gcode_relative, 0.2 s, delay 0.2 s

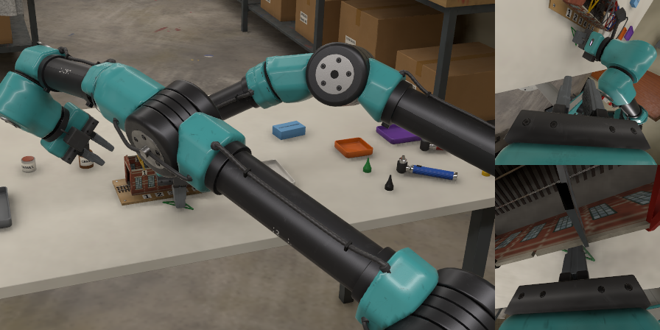R 780 16 14, -1 0 -100, -52 -86 0, 0. L 795 192 179, -17 -72 -67, -9 -67 74, 22. Camera -307 872 784, 64 -62 -45, -69 -72 1

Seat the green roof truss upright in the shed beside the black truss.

T1 G91 G1 X9.5 Y-0.6 Z4.6 A0.0 B-0.3 C0.0 S5.0
